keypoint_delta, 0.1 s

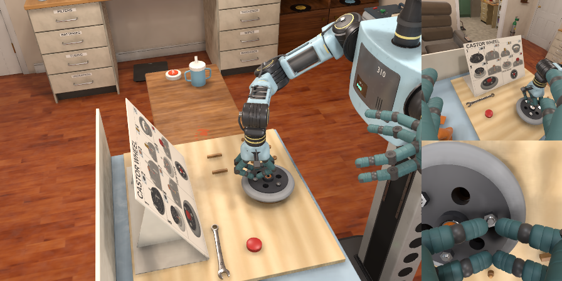R 93 880 943, 1 100 -1, -100 1 1, 5, tips 19 -11 109, 19 11 109, -19 8 108, -19 -7 108. L 267 496 606, -88 28 38, 37 -11 92, 112, tips 19 66 131, 19 -66 131, -19 -66 131, -19 66 131. Base. Camera 942, -3 62 79, 100 4 0

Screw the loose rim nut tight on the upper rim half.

R490497497504499518498499483t500496500i500504500m500506500r500493500 L500500500501500500500500500 B500500500
